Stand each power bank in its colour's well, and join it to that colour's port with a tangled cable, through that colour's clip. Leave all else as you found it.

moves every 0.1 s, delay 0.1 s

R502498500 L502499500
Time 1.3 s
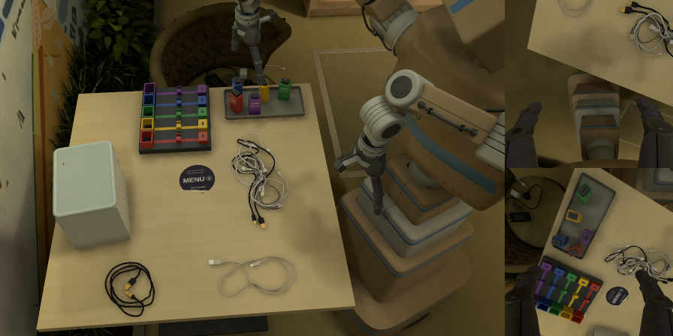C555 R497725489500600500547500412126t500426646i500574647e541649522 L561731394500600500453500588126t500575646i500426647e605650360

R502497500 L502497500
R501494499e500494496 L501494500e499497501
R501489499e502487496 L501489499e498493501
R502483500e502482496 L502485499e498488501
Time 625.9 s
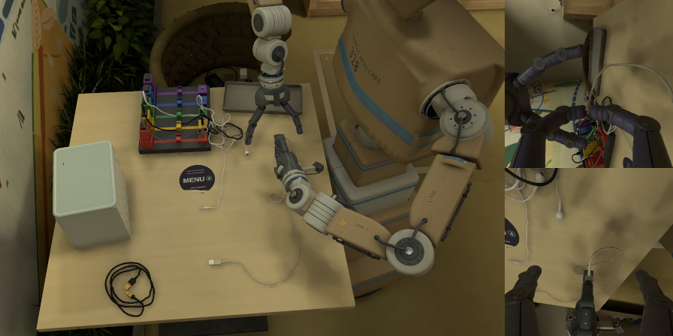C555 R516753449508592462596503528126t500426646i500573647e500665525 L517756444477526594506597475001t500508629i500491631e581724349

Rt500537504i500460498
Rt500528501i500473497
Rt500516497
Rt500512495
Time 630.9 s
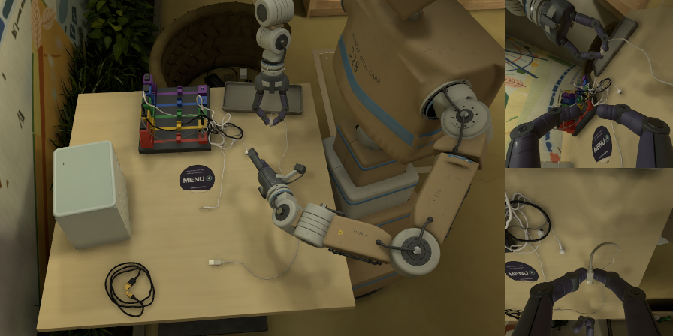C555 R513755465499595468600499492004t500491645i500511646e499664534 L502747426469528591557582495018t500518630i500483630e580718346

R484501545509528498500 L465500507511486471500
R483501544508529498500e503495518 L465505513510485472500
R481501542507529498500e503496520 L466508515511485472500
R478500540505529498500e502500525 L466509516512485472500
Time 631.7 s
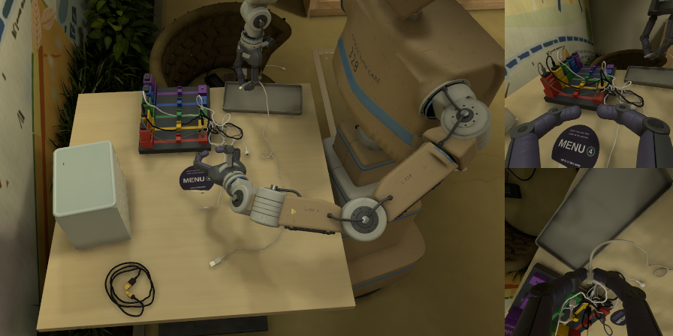C555 R495756500487599490560500420004t500491645i500511646e502661554 L473752436457530585590511541018t500518630i500483630e559722367

R465498519498523506500 L494501504503496494500
R464498510497517509500
R462498501497512512500
R461498495497509514500e496503492
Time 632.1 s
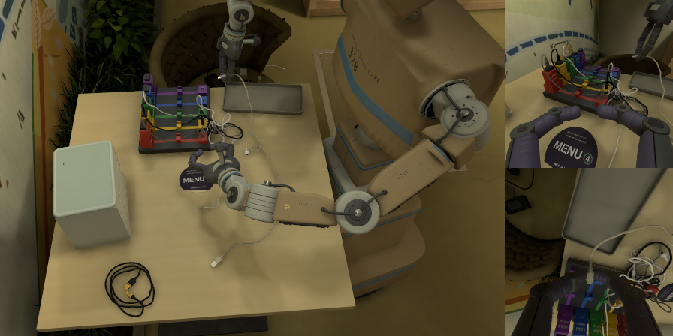C555 R477756510476597493527500404004t500491644i500511646e503664561 L469754438455531584588499547018t500518630i500483630e556722371

R464500490497506514500e494505488
R468502488497505514500e493507486
R470504485497504513500
R472505484498503511500
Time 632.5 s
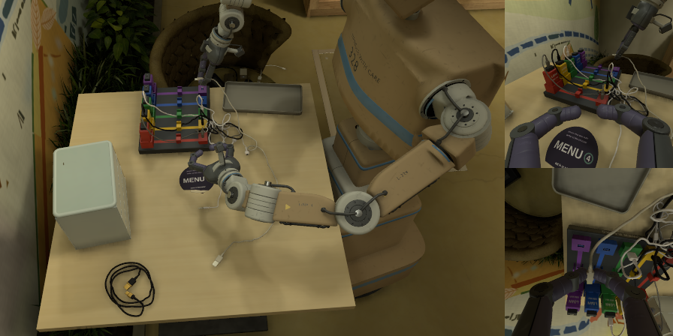C555 R461757506457590493517501401004t500491644i500511646e501666557 L469754438455531584588499547018t500518630i500483630e556722371

R476506484498503509500e491518483
R478507485498505507500e491520482
R480508487499505505500
R483509488500504504500
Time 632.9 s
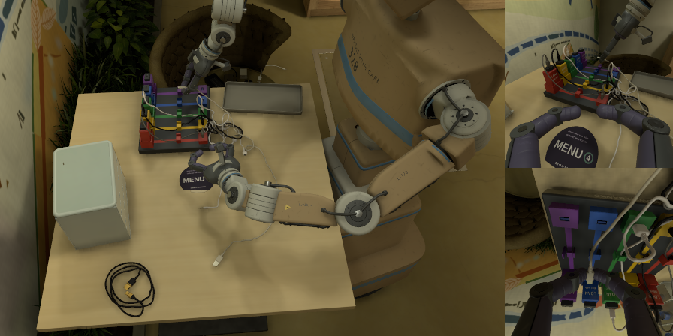C555 R450760501447585495511500401004t500491644i500511646e497673550 L469754438455531584588499547018t500518630i500483630e556722371

R486509491500503502500
R488507495
R492505497
R496503498500500501500
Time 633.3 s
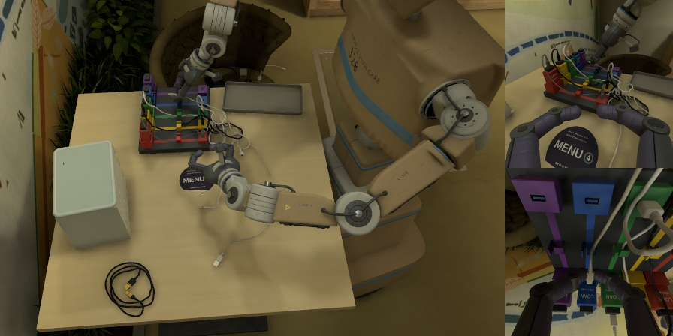C555 R442765497445583497506501400004t500491644i500511646e495677544 L469754438455531584588499547018t500518630i500483630e556722371

R499501499
hold
hold
hold
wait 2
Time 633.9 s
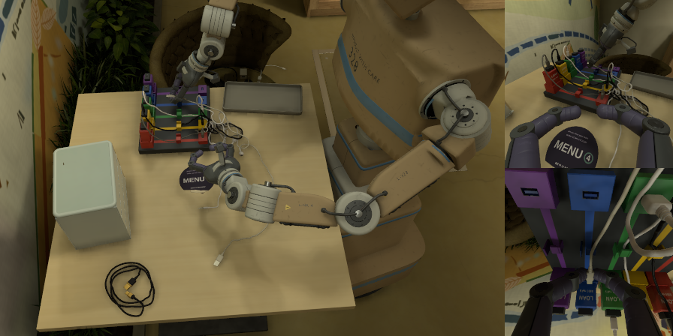C555 R441765497444583497506501400004t500491644i500511646e495678543 L469754438455531584588499547018t500518630i500483630e556722371

R502498499 L502498499
hold
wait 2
R501499500500496502500
R500501500500493504500t500534476i500450455
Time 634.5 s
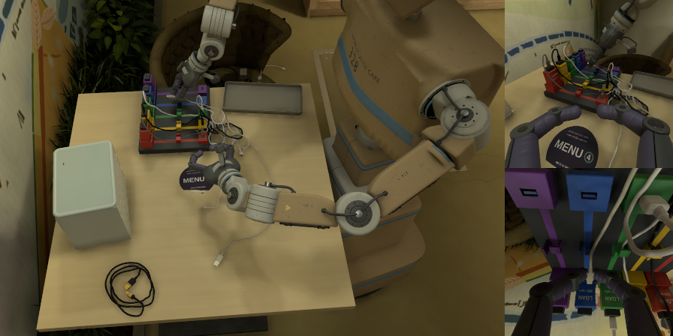C555 R441765497444583497506501400004t500491644i500511646e495678543 L469754437455531584588499547018t500518630i500483630e556722371

R500502500500492504500
R500502500500492504500
R500503501500494503500e500509510
R500504502
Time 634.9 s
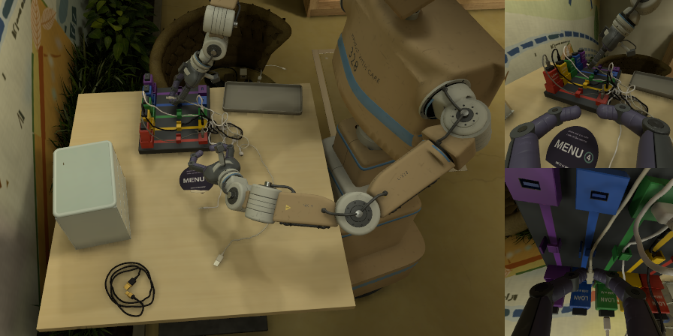C555 R441767496440580491517502402004t500491645i500511646e495680547 L469754437455531584588499547018t500518630i500483630e556722371

R500503504
R499501504
R500500504
hold
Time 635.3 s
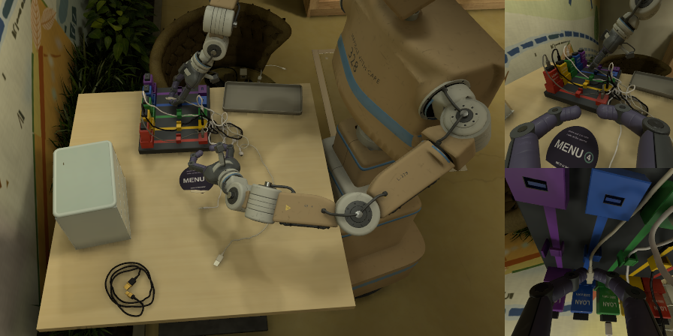C555 R440768498440579489520502402004t500491645i500511646e495682549 L469754437455531584588499547018t500518630i500483630e556722371

R501500501
R500501500
R500503500
R500503500500501500500
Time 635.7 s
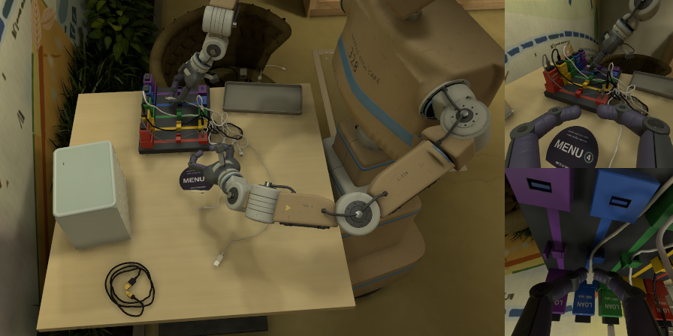C555 R440769498440579490520502402004t500491645i500511646e495682550 L469754437455531584588499547018t500518630i500483630e556722371

R500504500500505500500
R501504500500508500500
R501502500500506500500
R500500500
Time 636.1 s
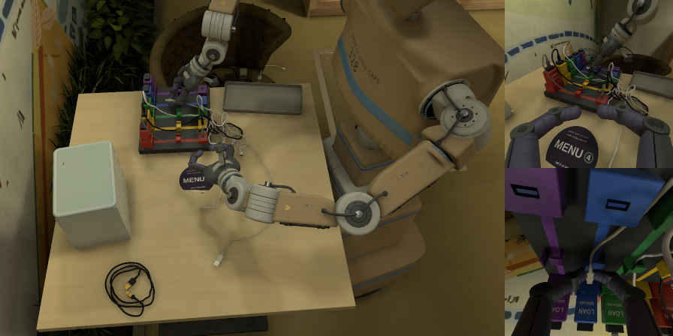C555 R439772499439579493513502401004t500491645i500511646e495684547 L469754437455531584588499547018t500518630i500483630e556722371

hold
R500499499
R501498497
R501498495
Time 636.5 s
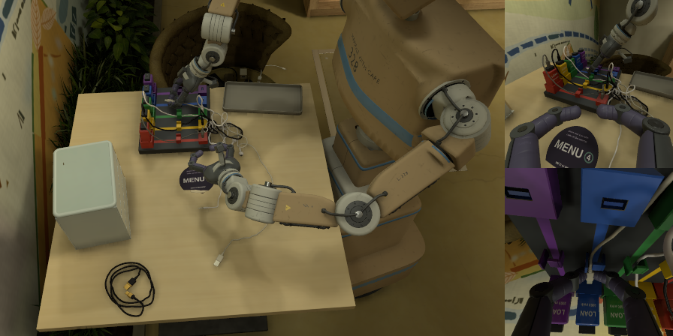C555 R439772499439579495511502401004t500491645i500511646e494685546 L469754437455531584588499547018t500518630i500483630e556722371

R501498494
R500499494
R498499495
R497498496
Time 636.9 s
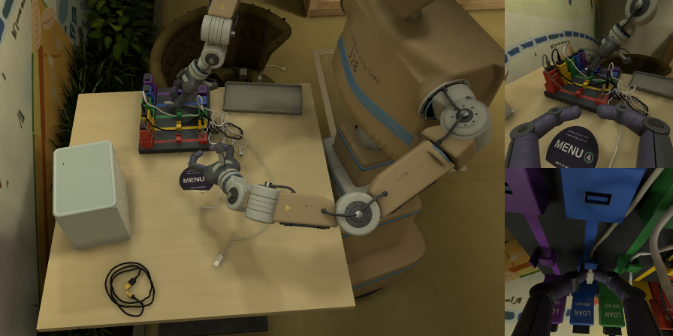C555 R438772496439579495511502401004t500491645i500511646e494685544 L469754437455531584588499547018t500518630i500483630e556722371

hold
hold
hold
R501497500499502503500
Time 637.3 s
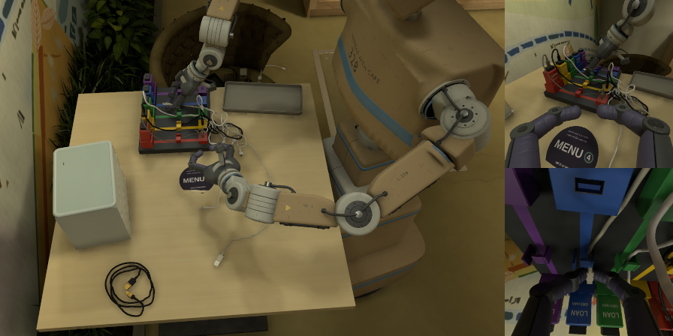C555 R437772495439579495511502401004t500491645i500511646e494685543 L469754437455531584588499547018t500518630i500483630e556722371

R501494500497504506500
R502491500496506509500t500534477i500450454
R502488500496506510500
R501485499497504511500
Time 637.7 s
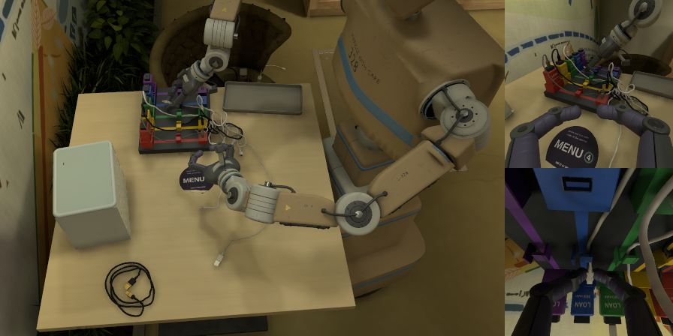C555 R437770495431573496505499400004t500491645i500511645e494686543 L469754437455531584588499547018t500518630i500483630e556722371

R499481499498503511500
R498478500499502513500
R498476499499501516500
R498474499499500516500
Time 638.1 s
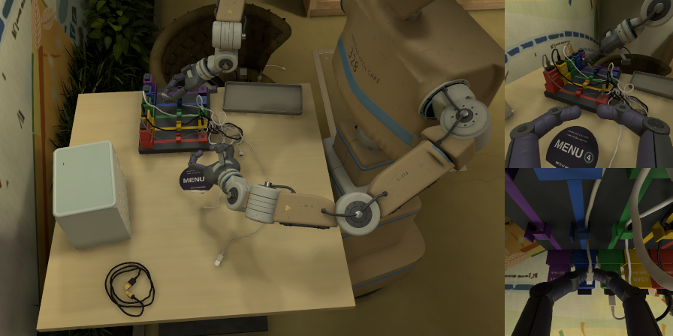C555 R436761495419559497502497400004t500491645i500511645e494686542 L469754437455531584588499547018t500518630i500483630e556722371

R497471499498500515500e500496495
R495470498499500512500
R494469498500500509500
R494469499500500506500
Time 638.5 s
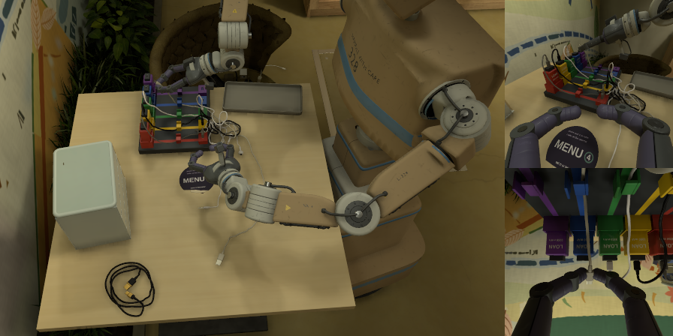C555 R433749494409542496503496400004t500491645i500511645e494684541 L469754437455531584588499547018t500518630i500483630e556722371

R495470499499500505500
R497478499
R498486499500501502500
R500492500
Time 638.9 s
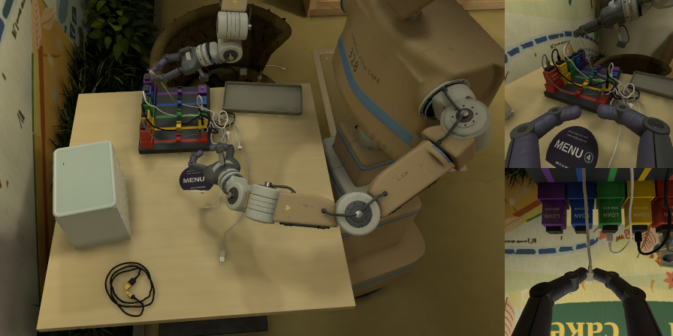C555 R431739494407536495503495400004t500491645i500511645e495680542 L469754437455531584588499547018t500518630i500483630e556722371

Re500497496
hold
hold
hold
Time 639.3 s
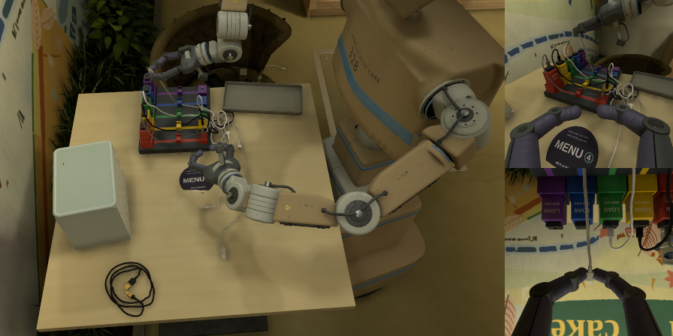C555 R430737494407535496503496400004t500491645i500511645e495679541 L469754437455531584588499547018t500518630i500483630e556722371

hold
hold
hold
hold
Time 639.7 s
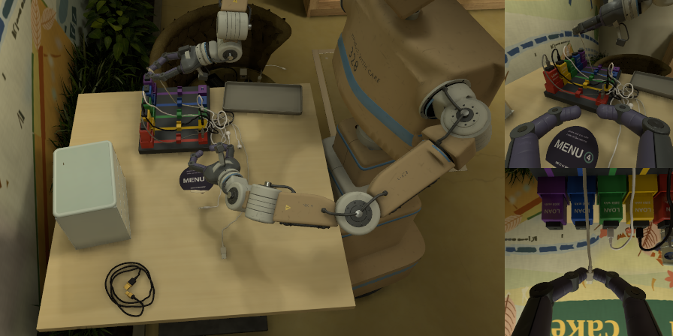C555 R430738494407535496503496400004t500491645i500511645e495679541 L469754437455531584588499547018t500518630i500483630e556722371

hold
hold
hold
hold
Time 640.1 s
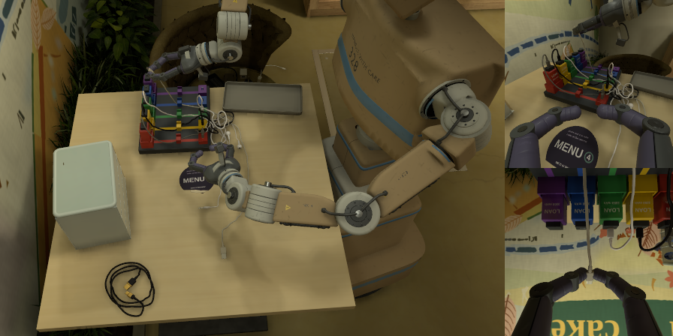C555 R430738494407535496503496400004t500491645i500511645e495679541 L469754437455531584588499547018t500518630i500483630e556722371

hold
hold
hold
hold
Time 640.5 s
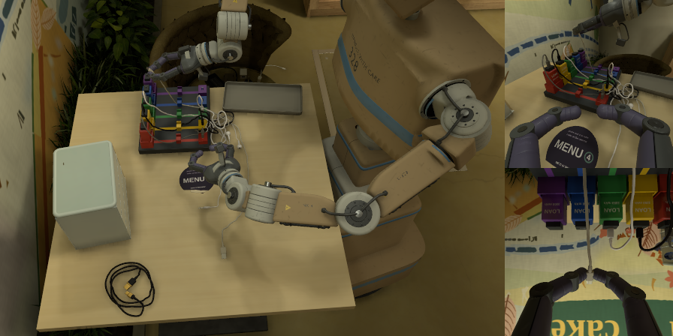C555 R430738494407535496503496400004t500491645i500511645e495679541 L469754437455531584588499547018t500518630i500483630e556722371

R501495499
R500492498
R499488498497500500500
R498486498493502500500
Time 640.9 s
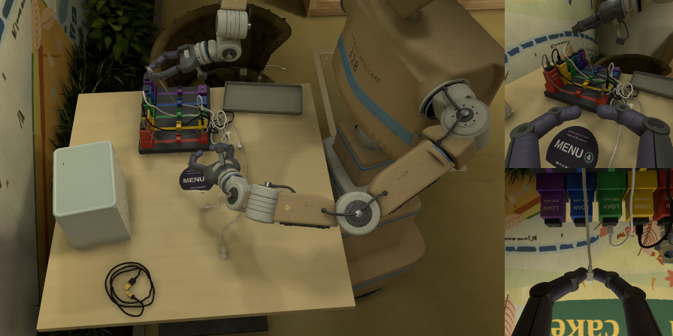C555 R430736494407535496503495400004t500491645i500511645e495678541 L469754437455531584588499547018t500518630i500483630e556722371

R498489499485505499500
R498494500477508499500
R498497501470511499500e499512509
R498499502466512499500
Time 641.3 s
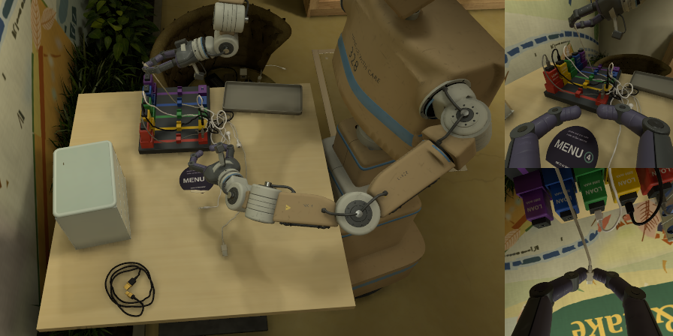C555 R428733493406535495493468405004t500491645i500511645e495679545 L469754437455531584588499547018t500518630i500483630e556722371

R498500502465512499500
R499501502464512499500e500515512
R500501501464512499500
R500502500464512499500
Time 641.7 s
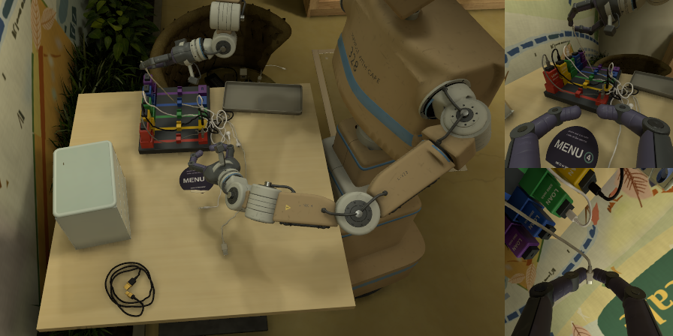C555 R426734495406532495477425438004t500491645i500511645e495686550 L469754437455531584588499547018t500518630i500483630e556722371

R500502501465511499500
R501502501465511499500e502511509
R501502500464511499500
R501501500464510499500
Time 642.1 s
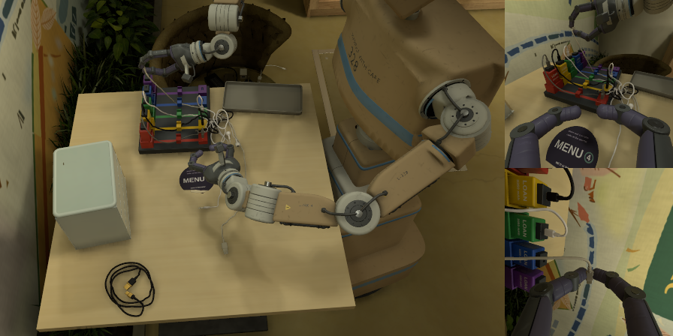C555 R425736495405531495470406484004t500491645i500511645e496693555 L469754437455531584588499547018t500518630i500483630e556722371

R501502500465510499500
R501502500464510499500e504515509
R501502500464510498500e504517509
R500502500463510498500e504517507
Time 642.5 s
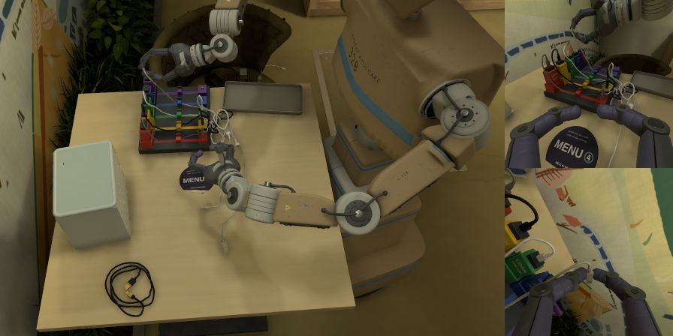C555 R425738495404528495472416546004t500491645i500511645e497699560 L469754437455531584588499547018t500518630i500483630e556722371

R500502500464510499500t500536474i500451458e504518503
R500502500463510499500e504519501
R500501500464509499500e505522499
R499501500464509500500e506526495
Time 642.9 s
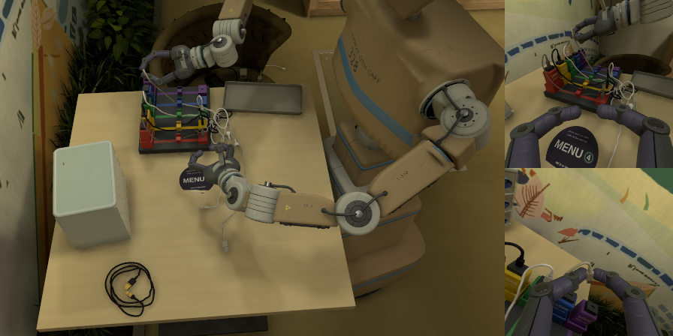C555 R425740496404527494482454587004t500491645i500511645e500708563 L469754437455531584588499547018t500518630i500483630e556722371

R499504500466508500500e507529493
R499506500472507500500e507526492
R500510501481505500500e507522492
R500512501489503500500e507519493 L502498500
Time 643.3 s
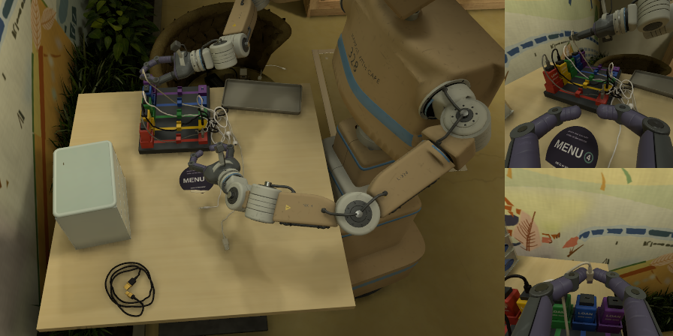C555 R424742496403525493491494599003t500491645i500511645e503719561 L469754437455531584588499547018t500518630i500483630e556722371

R501511500495502500500
R502508500
R502504499
hold
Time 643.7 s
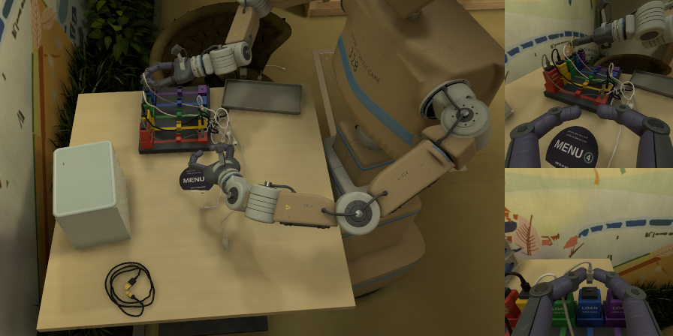C555 R423748496403524494495505600004t500491645i500511645e505724559 L469754437455531584588499547018t500518630i500483630e556722371

hold
hold
R502501500
R502504500501500501500
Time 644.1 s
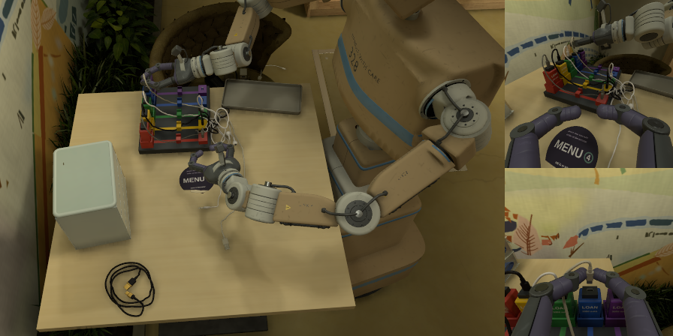C555 R423748496403524494495505600004t500491645i500511645e505724559 L469754437455531584588499547018t500518630i500483630e556722371

R503505500
R503504500501500500500
R502502499
hold
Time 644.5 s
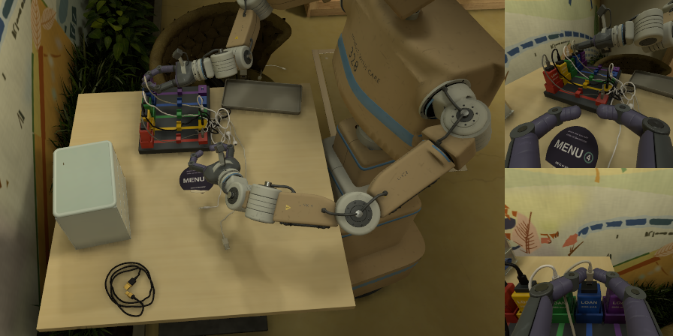C555 R424751496403524494495503600004t500491645i500511645e505725558 L469754437455531584588499547018t500518630i500483630e556722371

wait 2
R502499500
R502500500
R502501500
R502501500
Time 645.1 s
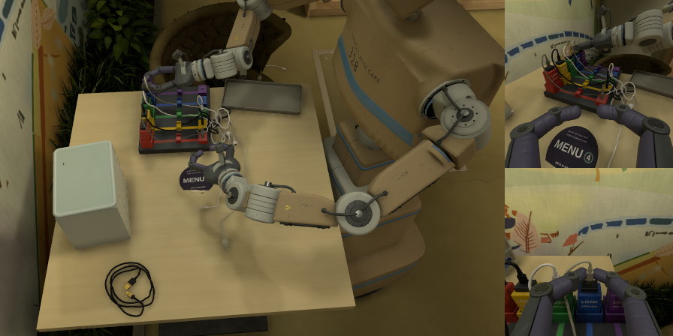C555 R424751496403524494495503600004t500491645i500511645e505725558 L469754437455531584588499547018t500518630i500483630e556722371

R502501500
R502502500
R502503500
R502504500
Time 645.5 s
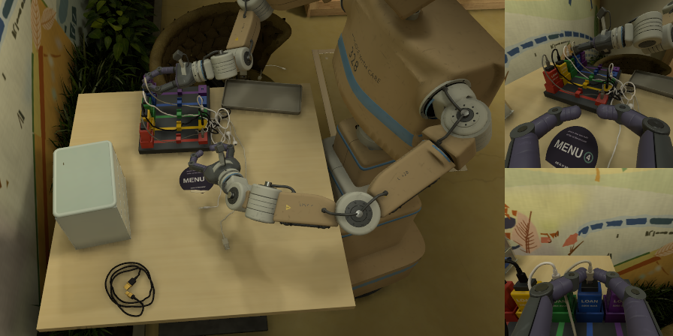C555 R424752496403524494495503600004t500491645i500511645e505726558 L469754437455531584588499547018t500518630i500483630e556722371

R502505500
R502498500
R502498500
hold
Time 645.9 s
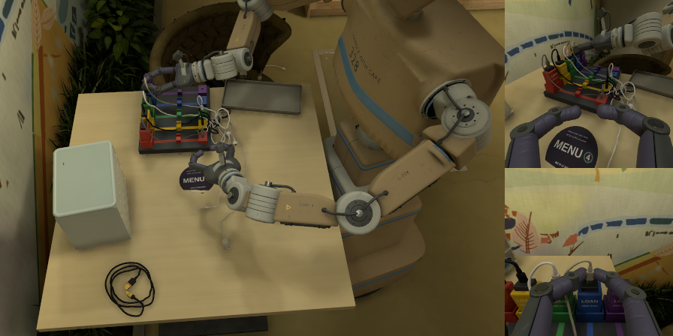C555 R424752496403524494495503600004t500491645i500511645e505726558 L469754437455531584588499547018t500518630i500483630e556722371

hold
hold
hold
hold
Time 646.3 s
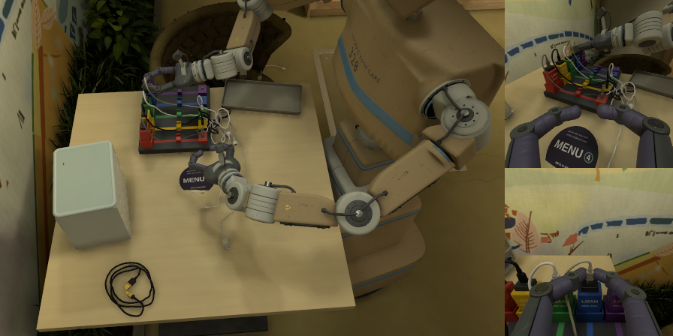C555 R424752496403524494495503600004t500491645i500511645e505726558 L469754437455531584588499547018t500518630i500483630e556722371

hold
hold
R501500500
R501501500
R502502500
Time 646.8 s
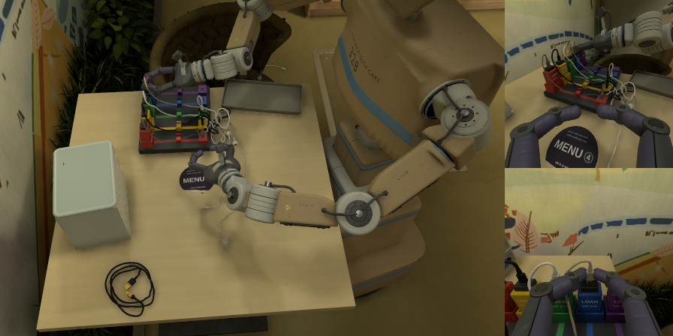C555 R424752496403524494495503600003t500491645i500511645e505726558 L469754437455531584588499547018t500518630i500483630e556722371

R502503500
hold
R502504500
R502506500
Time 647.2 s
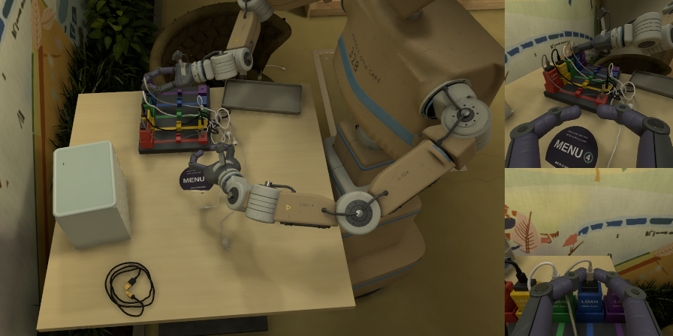C555 R424752496403523494495503600003t500491645i500511645e505726557 L469754437455531584588499547018t500518630i500483630e556722371

R501499500500500500500
R502498500
hold
hold
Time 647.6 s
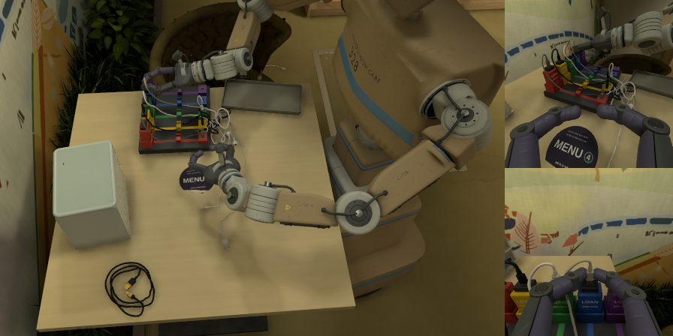C555 R423752496403524494495504600003t500491645i500511645e505726557 L469754438455531584588499547018t500518630i500483630e556722371

hold
hold
R501499500501500500500
hold
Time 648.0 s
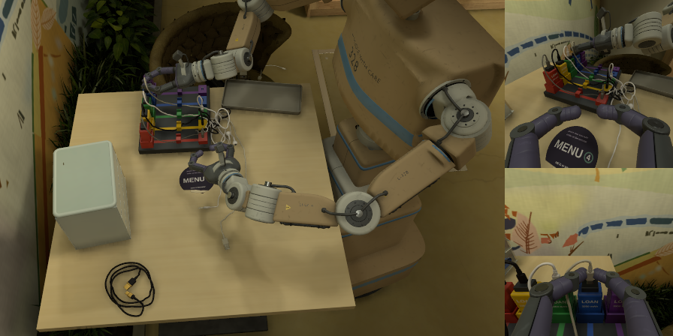C555 R424752496403524494495504600003t500491645i500511645e505726557 L469754437455531584588499547018t500518630i500483630e556722371

hold
R502498500
hold
R501499501
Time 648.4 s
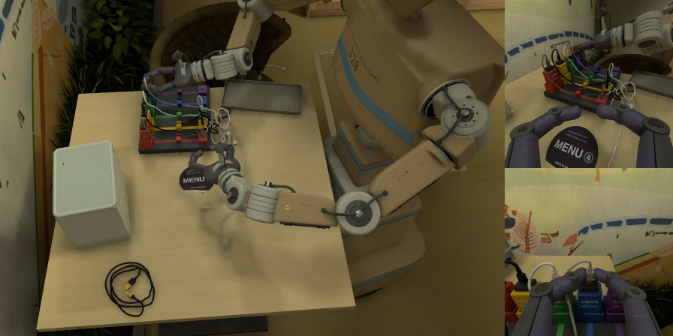C555 R424751496403524494495503600004t500491645i500511645e505726557 L469754437455531584588499547018t500518630i500483630e556722371

hold
R501500500
R501501500
R501502500
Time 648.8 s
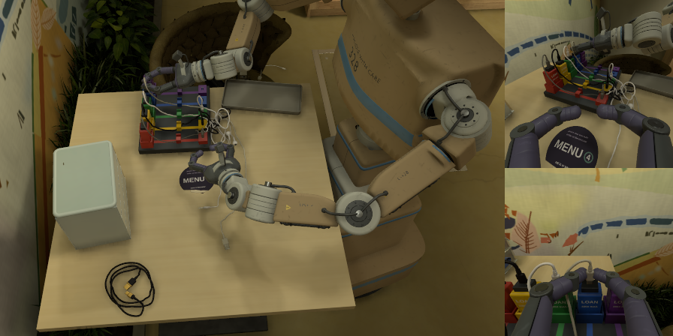C555 R423752496403524494495503600003t500491645i500511645e505726557 L469754437455531584588499547018t500518630i500483630e556722371

R502503500
R502504500
hold
R501498500
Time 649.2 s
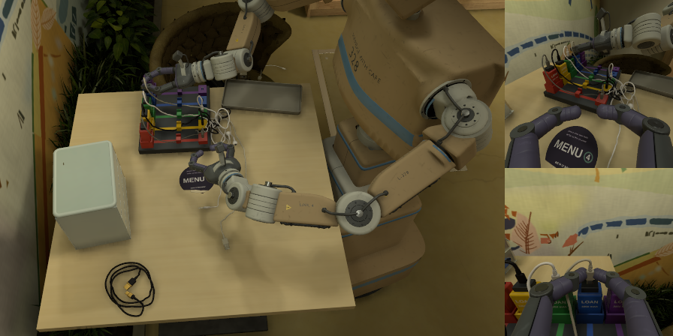C555 R423752496403523494495504600003t500491645i500511645e505727557 L469754437455531584588499547018t500518630i500483630e556722371

hold
hold
hold
hold
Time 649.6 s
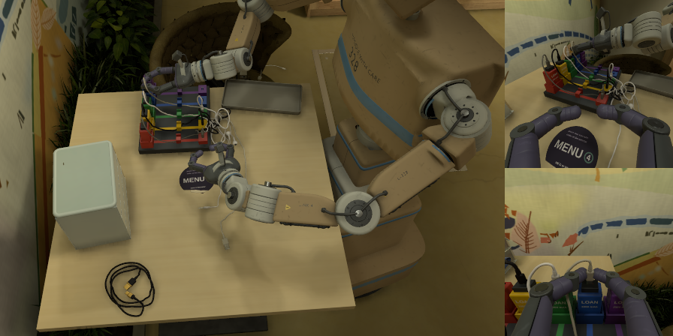C555 R423752496403524494495503600003t500491645i500511645e505727557 L469754437455531584588499547018t500518630i500483630e556722371

hold
R502499501
R503499501
R503500500
R502501500
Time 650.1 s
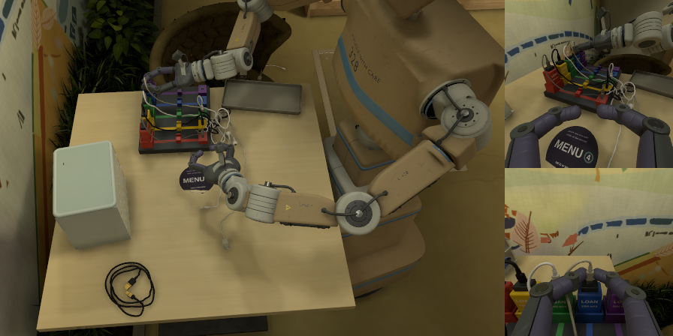C555 R424752496403524494495503600004t500491645i500511645e505726558 L469754437455531584588499547018t500518630i500483630e556722371

R502502500
R502503500
R502504500
R502505500
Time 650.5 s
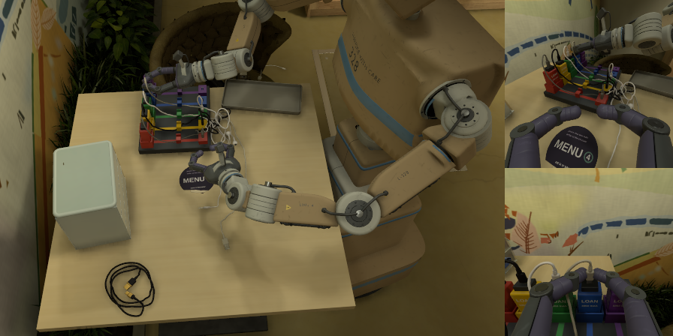C555 R424752496403523494495503600003t500491645i500511645e505727557 L469754437455531584588499547018t500518630i500483630e556722371

R502506500
R502507500
hold
R501499500500500500500
